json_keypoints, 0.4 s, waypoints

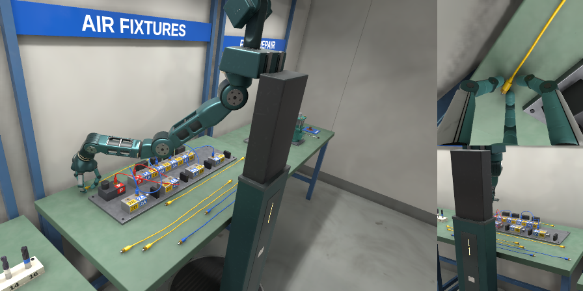R 525 366 15, -1 0 -100, -99 -17 1, 26, tips 0 -22 152, 18 11 152, -19 11 153. Base. Camera -463 875 730, 50 -76 -41, -80 -59 12
{"arm": {"points": [525.5, 366.5, 135.4, 547.7, 370.1, 15.2, 501.9, 362.5, 15.5], "thumb": [0.0, -21.5, 152.3], "index": [18.4, 10.6, 152.5], "middle": [-18.9, 10.9, 152.5]}, "base": [0.0, 0.0, 0.000]}

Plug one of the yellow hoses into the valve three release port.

{"arm": {"points": [525.2, 366.4, 134.2, 544.0, 369.6, 14.1, 505.2, 363.0, 14.3], "thumb": [0.0, -16.5, 152.3], "index": [14.4, 7.6, 152.5], "middle": [-14.8, 8.9, 152.4]}}
